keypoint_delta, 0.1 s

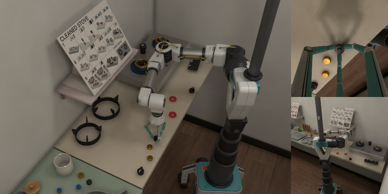R 58 1416 1101, 0 100 0, 94 0 -33, 29, tips 0 -21 199, 18 10 199, -18 10 200. Base. Camera 1434, 0 70 71, 100 0 0

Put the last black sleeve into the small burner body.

R500482503514500495486500505t500505499i493496498m508496497 B500500500
